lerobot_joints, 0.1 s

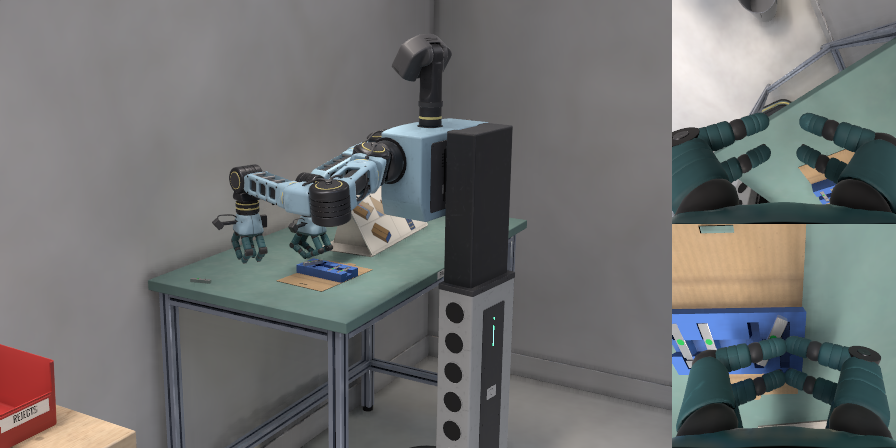R joints 83 -9 -103 79 -95 77 -94, 371 128 895, 0 0 -100, 100 6 0, 0, tips 19 -5 107, 19 8 110, -19 7 109, -19 -6 107. L joints 107 117 -107 127 -97 93 -15, 283 462 979, 0 0 -100, 89 -45 0, 25, tips 19 21 109, 19 -21 108, -19 -21 109, -19 21 109. Torso joints 738. Base. Camera -1390 2080 1684, 63 -74 -25, -76 -65 -1
{"right_j1.pos": 83.2, "right_j2.pos": -8.5, "right_j3.pos": -103.2, "right_j4.pos": 78.9, "right_j5.pos": -94.7, "right_j6.pos": 76.9, "right_j7.pos": -94.4, "right_grip.pos": 0, "right_thumb_x.pos": 18.6, "right_thumb_y.pos": -5.2, "right_thumb_z.pos": 107.1, "right_index_x.pos": 18.6, "right_index_y.pos": 8.2, "right_index_z.pos": 110.0, "right_middle_x.pos": -18.6, "right_middle_y.pos": 7.5, "right_middle_z.pos": 108.9, "right_ring_x.pos": -18.6, "right_ring_y.pos": -6.1, "right_ring_z.pos": 107.1, "left_j1.pos": 106.6, "left_j2.pos": 116.7, "left_j3.pos": -107.0, "left_j4.pos": 127.3, "left_j5.pos": -97.1, "left_j6.pos": 92.6, "left_j7.pos": -15.2, "left_grip.pos": 23, "left_thumb_x.pos": 18.6, "left_thumb_y.pos": 20.9, "left_thumb_z.pos": 108.8, "left_index_x.pos": 18.6, "left_index_y.pos": -20.5, "left_index_z.pos": 108.5, "left_middle_x.pos": -18.6, "left_middle_y.pos": -20.9, "left_middle_z.pos": 108.6, "left_ring_x.pos": -18.6, "left_ring_y.pos": 20.5, "left_ring_z.pos": 108.7, "t1.pos": 737.7, "forward.pos": 0.0, "left.pos": 0.0, "turn_left.pos": 0.0}

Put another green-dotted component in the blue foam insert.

{"right_j1.pos": 83.1, "right_j2.pos": -9.1, "right_j3.pos": -102.9, "right_j4.pos": 78.8, "right_j5.pos": -94.7, "right_j6.pos": 77.3, "right_j7.pos": -87.0, "right_grip.pos": 16, "right_thumb_x.pos": 18.6, "right_thumb_y.pos": -20.2, "right_thumb_z.pos": 109.1, "right_index_x.pos": 18.6, "right_index_y.pos": 20.2, "right_index_z.pos": 109.0, "right_middle_x.pos": -18.6, "right_middle_y.pos": 19.5, "right_middle_z.pos": 108.9, "right_ring_x.pos": -18.6, "right_ring_y.pos": -20.1, "right_ring_z.pos": 109.1, "left_j1.pos": 106.6, "left_j2.pos": 116.7, "left_j3.pos": -107.0, "left_j4.pos": 127.3, "left_j5.pos": -97.1, "left_j6.pos": 92.6, "left_j7.pos": -15.3, "left_grip.pos": 23, "left_thumb_x.pos": 18.6, "left_thumb_y.pos": 20.6, "left_thumb_z.pos": 108.7, "left_index_x.pos": 18.6, "left_index_y.pos": -20.5, "left_index_z.pos": 108.3, "left_middle_x.pos": -18.6, "left_middle_y.pos": -21.4, "left_middle_z.pos": 108.4, "left_ring_x.pos": -18.6, "left_ring_y.pos": 20.6, "left_ring_z.pos": 108.6, "t1.pos": 737.7, "forward.pos": 0.0, "left.pos": 0.0, "turn_left.pos": 0.0}
